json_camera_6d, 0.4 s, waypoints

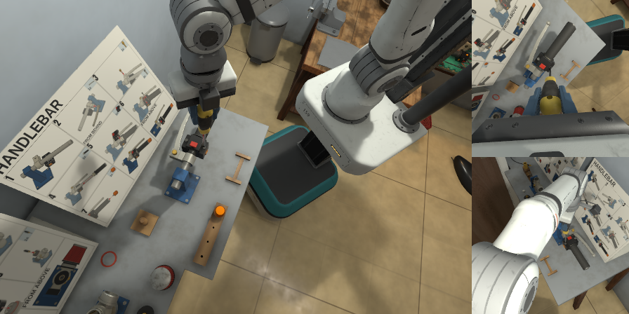R -68 -88 538, -9 43 90, 92 -31 24, 31. Camera 745, 13 -38 -92
{"arm": {"position": [-0.068, -0.088, 0.538], "rotation": [-0.380, -0.848, 0.368, 0.920, -0.307, 0.244], "gripper": 0.031}}

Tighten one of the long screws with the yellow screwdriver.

{"arm": {"position": [-0.069, -0.087, 0.540], "rotation": [0.472, -0.766, 0.437, 0.869, 0.488, -0.084], "gripper": 0.000}}
